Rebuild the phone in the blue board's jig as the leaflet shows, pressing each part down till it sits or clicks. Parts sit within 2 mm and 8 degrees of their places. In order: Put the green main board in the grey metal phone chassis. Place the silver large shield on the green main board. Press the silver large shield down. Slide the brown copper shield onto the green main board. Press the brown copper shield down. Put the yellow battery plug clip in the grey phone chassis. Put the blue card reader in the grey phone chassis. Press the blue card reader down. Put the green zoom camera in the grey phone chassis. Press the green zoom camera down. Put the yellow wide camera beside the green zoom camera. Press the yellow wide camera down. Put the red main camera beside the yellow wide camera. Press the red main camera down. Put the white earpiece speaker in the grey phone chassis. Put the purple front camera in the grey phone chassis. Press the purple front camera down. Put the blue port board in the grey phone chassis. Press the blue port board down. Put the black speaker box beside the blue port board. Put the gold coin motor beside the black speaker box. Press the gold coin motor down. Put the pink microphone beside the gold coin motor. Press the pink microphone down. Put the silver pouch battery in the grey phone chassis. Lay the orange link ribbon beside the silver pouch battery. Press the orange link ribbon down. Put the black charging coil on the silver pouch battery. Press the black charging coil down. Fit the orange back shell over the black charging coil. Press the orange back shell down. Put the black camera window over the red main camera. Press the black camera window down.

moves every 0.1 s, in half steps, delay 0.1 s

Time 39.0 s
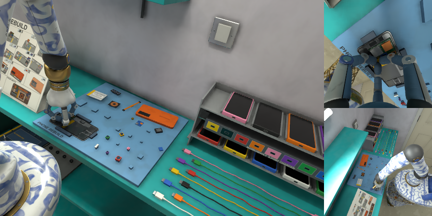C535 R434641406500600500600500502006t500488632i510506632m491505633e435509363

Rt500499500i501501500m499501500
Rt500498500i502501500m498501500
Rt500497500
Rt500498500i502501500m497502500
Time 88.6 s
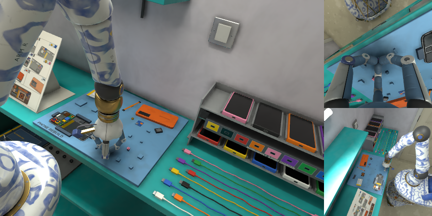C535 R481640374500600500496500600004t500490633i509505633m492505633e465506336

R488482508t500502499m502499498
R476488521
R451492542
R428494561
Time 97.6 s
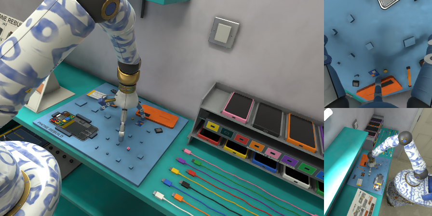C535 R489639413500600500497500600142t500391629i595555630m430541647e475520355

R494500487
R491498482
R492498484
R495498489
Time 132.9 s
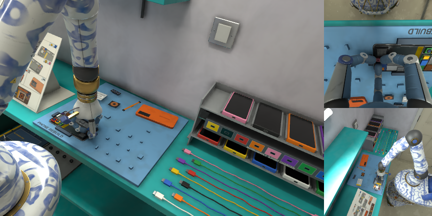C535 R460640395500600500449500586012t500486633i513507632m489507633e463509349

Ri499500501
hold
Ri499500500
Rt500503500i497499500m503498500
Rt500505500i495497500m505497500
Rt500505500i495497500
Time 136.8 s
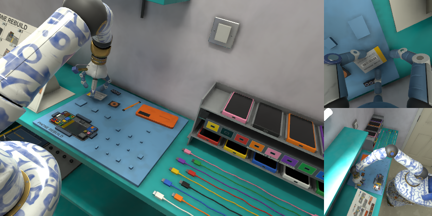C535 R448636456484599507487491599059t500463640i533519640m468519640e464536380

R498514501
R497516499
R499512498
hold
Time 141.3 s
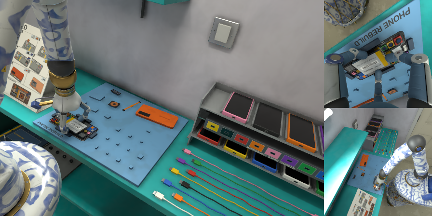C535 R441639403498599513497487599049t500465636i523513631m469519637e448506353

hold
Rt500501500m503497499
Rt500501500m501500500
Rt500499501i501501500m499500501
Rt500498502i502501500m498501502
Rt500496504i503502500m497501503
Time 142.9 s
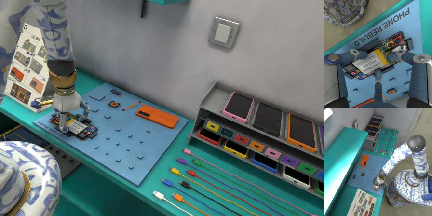C535 R441639403498599513497487599054t500465636i527516633m467520640e448506354

hold
hold
hold
hold
hold
hold
Rt500498501
hold
hold
hold
hold
hold
hold
hold
hold
hold
Rt500499501
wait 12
Rt500498501
hold
hold
hold
hold
hold
R501498502493500497500
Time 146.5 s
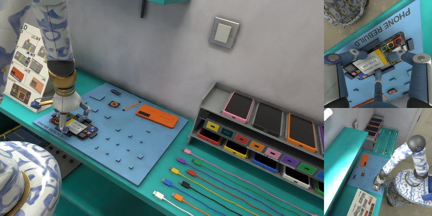C535 R441639403498599513497487599054t500465636i527516633m467520640e448506354

R501490502481500496500
R499488503476500497500t500498502i501501502
Rt500498503i505503506m500499500
R498496501
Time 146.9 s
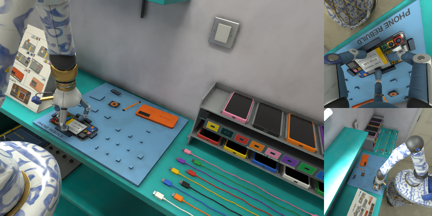C535 R441637403499600500497500600057t500463638i529517636m467520640e449508356

R500498500
hold
R502500499500496500500t500505496i495497494m505497494
R502500499500492500500t500514493i490494494m510494493
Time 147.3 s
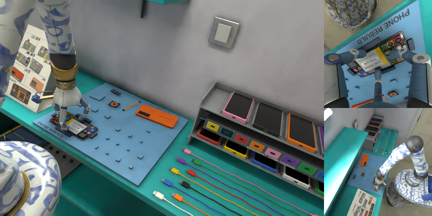C535 R441637403500600500496500600057t500463639i531518638m468519639e449508356

R507500500498484501500i490494495m510494494
R512502499497474502500t500507496i493496498m507496497
R514502500495464503500i497498499m502498499e533512502
R516502502495460503500t500500499i498499499m502499499e536512503
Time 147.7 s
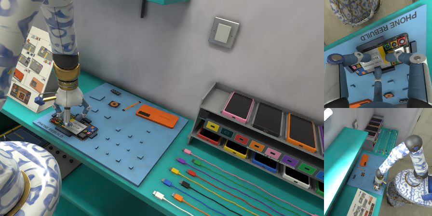C535 R443637403498600498478502598035t500475633i522513633m478513633e453509356

R516504502497460502500t500498502i496498498m503498499e533512502
R514504500497462502500t500502500i486492492m514492492e528512503
R512504499498470504500t500497500i500499500m501500500e523512502
R510504501498478504500t500502499i503502502
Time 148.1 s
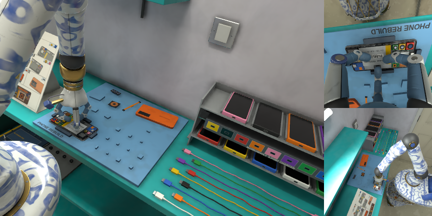C535 R446638403497600495453503588022t500474633i514508629m486508629e459511356

R504502499498488501500i507504504
hold
R500500500
hold
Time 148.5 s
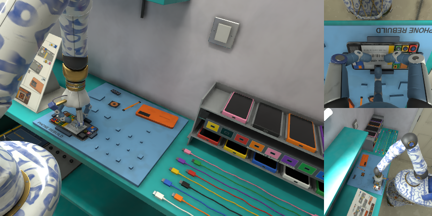C535 R446638403497600494448503586031t500476633i520512633m480512632e460512356

hold
R500504500
R500508500
R500508500
R500506500
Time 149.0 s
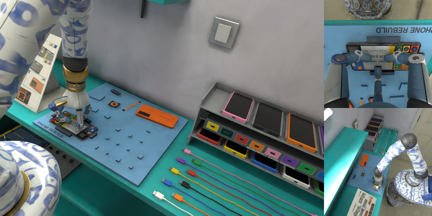C535 R446640403497600494448503586031t500476633i520512633m480512632e461513357

R499504498
R499500496
hold
R498500497
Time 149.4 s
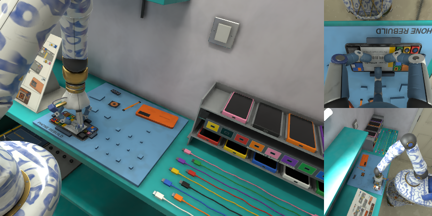C535 R446640402497600494448503586032t500476633i520512633m479512632e460513357

hold
R499498498
R502490499508500497500m500499500
R500484500513500494500
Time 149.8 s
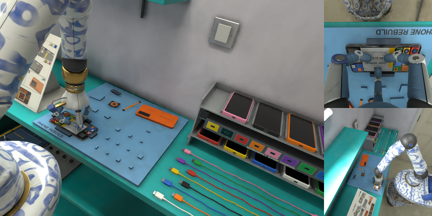C535 R446640402497600496448502586032t500476633i520512633m479512633e459512356

R500486500
R500494500503500498500
hold
hold
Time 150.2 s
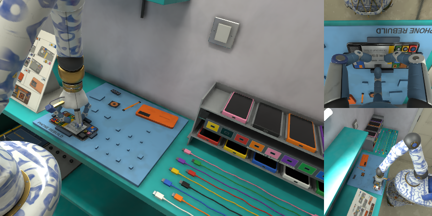C535 R446638402500600500448500586032t500476633i520512633m479512633e457509354

R499500498500508500500
R499500498500518500500
R497500495502536499500
R497500492503550498500
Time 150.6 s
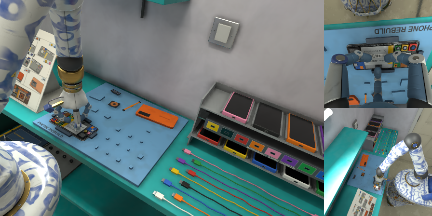C535 R446638402500600501461499592032t500476633i520512633m479512633e455509355

R497500492504560499500
R496500491504564499500
R496500491504564499500
R496500493506562501500
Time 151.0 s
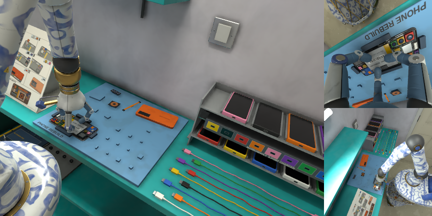C535 R445638400502600504504496600032t500476633i520512633m479512633e449506354

R496500493506562501500
R497500492506558501500
R496500493503542501500
R498502494501528502500
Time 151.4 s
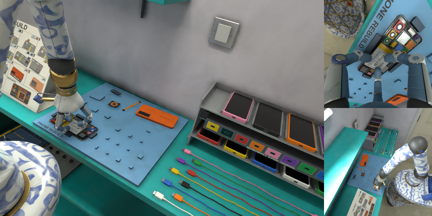C535 R444638399503600506543493590032t500476633i520512633m479512633e444505354

hold
R500500500
R500500500500500500500
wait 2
R500504500
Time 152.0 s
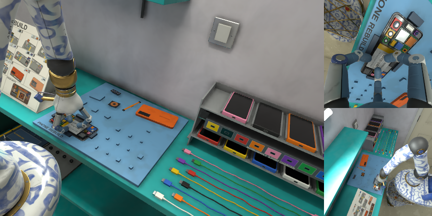C535 R444638398503600506548493587032t500476633i520512633m479512633e443505354

R500508500
R500508500
R500504500
R501502502
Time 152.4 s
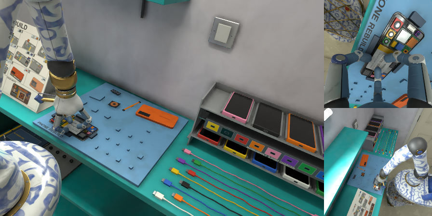C535 R444640398503600506548493587032t500476633i520512633m479512633e443506355

R502500503
R502500503
R501500504
hold
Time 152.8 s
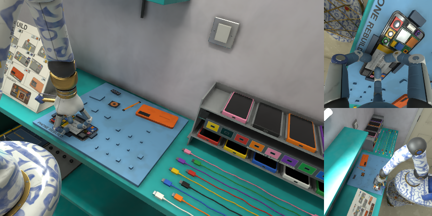C535 R445640399503600506548493587032t500476633i520512633m479512633e444506356

R500498500
R502490499494500502500
R502484499487500506500
R500488500
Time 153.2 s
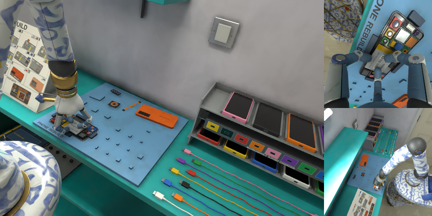C535 R445639399502600503548496588032t500476633i520512633m479512633e445506355

hold
hold
hold
R504506507t500497500i503502500m498502500
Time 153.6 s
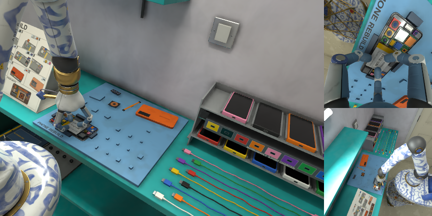C535 R444638399500600501548499588032t500476633i520512633m479512633e446506355

R506512513t500495500i505503500m496503500
R505512511
R502506503
R499504498
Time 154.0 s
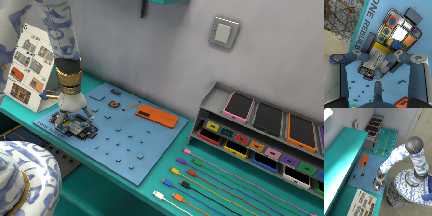C535 R445640401500600501548499588041t500471633i525514633m476514633e447508357

R499506498
hold
hold
R500494500498500501500
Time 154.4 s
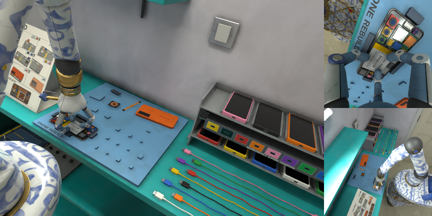C535 R445640401500600501548499588042t500471632i525515632m475514632e447508358

R500486500
R500486500
hold
hold
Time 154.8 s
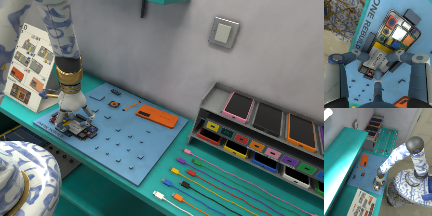C535 R445638401500600500548500588042t500471633i525515633m475514632e447507356

hold
R509492511t500496502i504502503m496503503
R519484525t500493506i509505509m491505509
R536480553t500485514i512507513m488507513e524512508
R550482575t500482512i515509511m485509511e535524520
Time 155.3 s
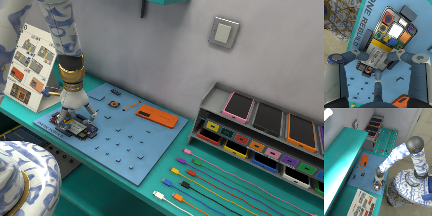C535 R448636404500600500548500588054t500466637i531518638m469518638e449508357

R561486587t500480507i516509506m484509506e537532530
R562488589t500482502i516509502m484509502e535536537
R561492591t500482499i516509500m484509500e533542543
R561496591t500482499i516509499m484509499e532548544
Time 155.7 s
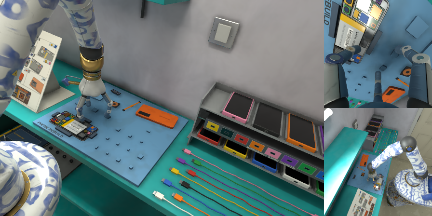C535 R460633422499600499548501588099t500442647i550529647m450529647e457516364

R560502590t500486500i516509499m484509499e530554545
R556504583t500485500i514508500m486508500e526556543
R541510561
R526512538t500493499
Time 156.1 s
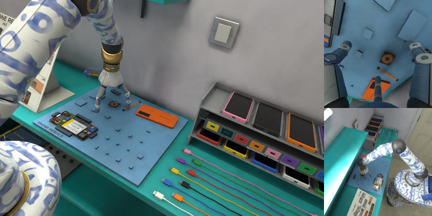C535 R473634440499600499548501588142t500422647i569540647m431540646e463527373

R512508518t500498500
hold
hold
hold
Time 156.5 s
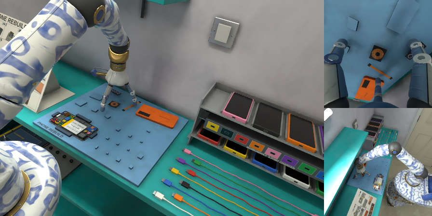C535 R475635443500600500548501588142t500418647i571541647m429541647e464530375

Rt500492496i507504496
Rt500479488i519511488
Rt500475483i521512486
Ri517510486
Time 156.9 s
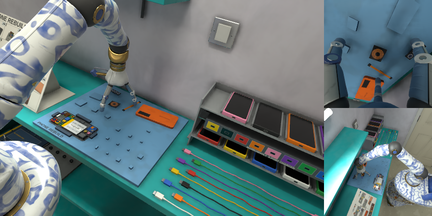C535 R475635443500600500548500588142t500404640i582547641m429541647e464529375

hold
hold
Rt500499499i505503494
hold
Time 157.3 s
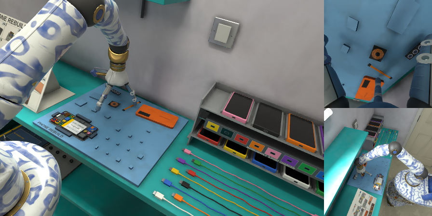C535 R475635443500600500548500588142t500391629i593554632m429541647e464529375

hold
R500510500
R500520500
R501520502
R499512503
R495506503
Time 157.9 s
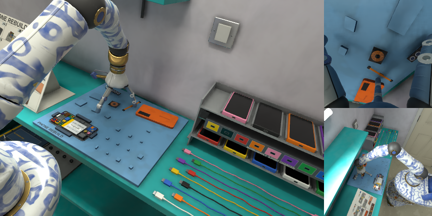C535 R475638444500600500548500588142t500391629i593554632m429541647e464531376

R490502507
R488500508
R488500508
R495496503
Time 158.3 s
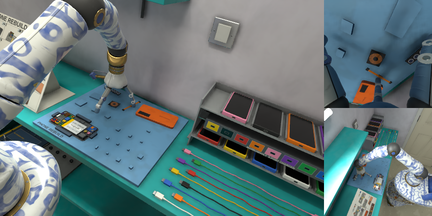C535 R473639445500600500548500588142t500391629i593554632m429541647e463532377

R500492500
R502482499
R502476499
R500482500
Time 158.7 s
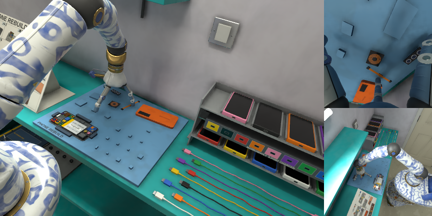C535 R473637445500600500548500588142t500391629i593554632m429541647e463530376

R500492500
hold
hold
R503498501502498499500t500519514i479488514m502499500
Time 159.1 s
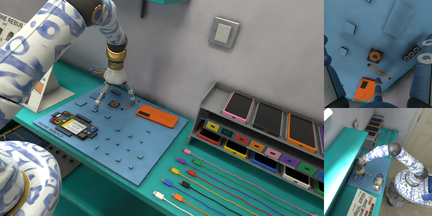C535 R473635445500600500548500588142t500391629i593554632m429541647e462530376

R506496501t500535518i471483515m507496500
R510496501500496500500t500536515i470482513m510494500
R514498500500494500500m509495500
R517500501500492500500i489494500m509495499
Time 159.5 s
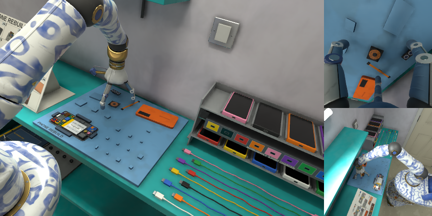C535 R475634445500600500545500589127t500428647i563536647m439535647e463530376

R517498500500492500500t500504500i490495500m509495500
R518500502500492500500i490495500m509495500
R517502500500492500500t500503500i490494500m510494500
R516504502500492500500t500505500i490494500m510494500
